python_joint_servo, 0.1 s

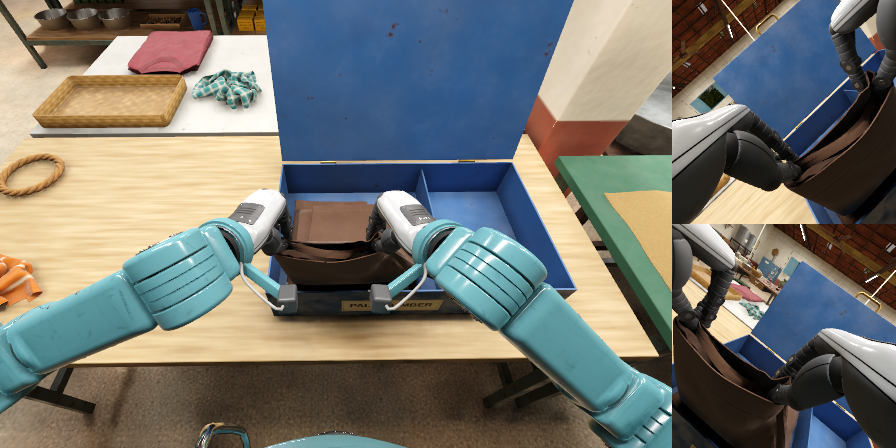R joints 21 24 -45 139 0 -86 48, 397 -61 269, 27 22 -94, 94 15 31, 0, tips 15 38 125, 22 50 126, 6 51 126. L joints 35 33 -58 139 1 -91 60, 400 81 270, 29 -12 -95, -94 15 -31, 0, tips 16 -36 124, 22 -49 125, 3 -47 122. Torso joints 425. Base. Head 0 52. Camera 109 0 674, 61 0 -79, 0 -100 0
right.servo_j([0.373, 0.411, -0.783, 2.419, -0.005, -1.504, 0.842])
right.gripper.move(0.000)
right.move_thumb(0.015, 0.038, 0.125)
right.move_index(0.022, 0.050, 0.126)
right.move_middle(0.006, 0.051, 0.126)
left.servo_j([0.604, 0.569, -1.007, 2.433, 0.025, -1.589, 1.053])
left.gripper.move(0.000)
left.move_thumb(0.016, -0.036, 0.124)
left.move_index(0.022, -0.049, 0.125)
left.move_middle(0.003, -0.047, 0.122)
torso.move(0.425)
base.move(0.000, 0.000, 0.000)
head.move(0.000, 0.909)

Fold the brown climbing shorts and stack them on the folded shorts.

right.servo_j([0.421, 0.373, -0.759, 2.433, 0.061, -1.627, 0.829])
right.move_thumb(0.021, 0.082, 0.100)
right.move_index(0.018, 0.021, 0.108)
right.move_middle(0.005, 0.036, 0.117)
left.servo_j([0.642, 0.548, -0.970, 2.445, 0.119, -1.666, 1.029])
left.move_thumb(0.021, -0.078, 0.101)
left.move_index(0.017, -0.020, 0.108)
left.move_middle(0.005, -0.039, 0.118)
